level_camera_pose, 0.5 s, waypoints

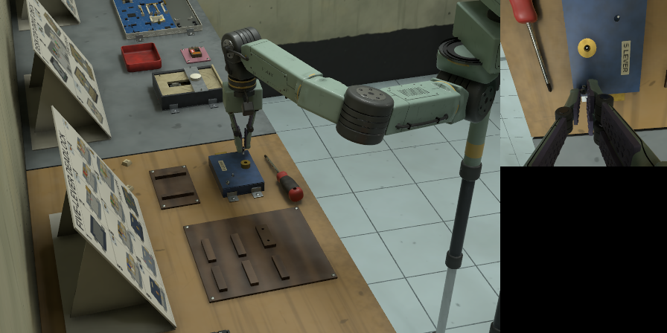R -24 1011 1659, 0 100 0, -98 0 -17, 8. Base. Camera 1063, 0 55 84, 100 1 0
R494753665500600500402500483008 B500500500

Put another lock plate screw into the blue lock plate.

R494754665501600500402501483005
